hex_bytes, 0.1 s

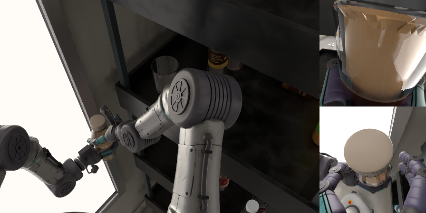R -187 644 447, -65 58 48, 60 0 80, 64, tips 0 -38 96, 8 37 97, -8 37 97. L -174 715 470, 71 0 71, -71 1 71, 11, tips 0 15 93, 8 -7 92, -8 -9 92. Camera 1771, -5 78 62, 100 7 0

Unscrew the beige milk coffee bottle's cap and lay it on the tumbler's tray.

8438037C580268C87F3A1800800800800800800800800800800800800800800800FFF800800800800800800800800800
